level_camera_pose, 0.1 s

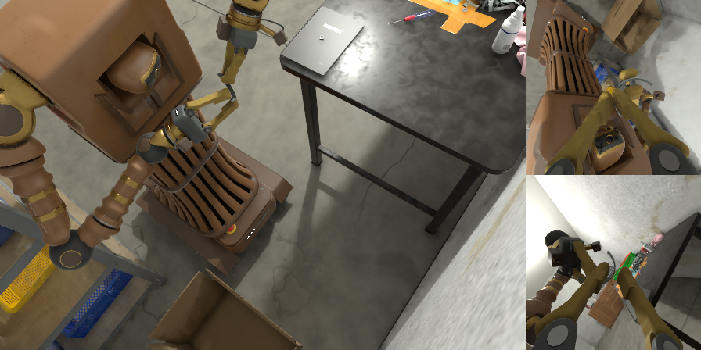R -201 711 505, 90 -24 36, 32 94 -16, 14. L -196 686 549, -44 81 -38, 30 -27 -91, 1. Camera 1681, -16 90 41, 99 17 0
R450678376590476536532594484014 L451671387456581462530473409001

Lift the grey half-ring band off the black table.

R452677377590476536532593483014 L451671387456581461530473409000
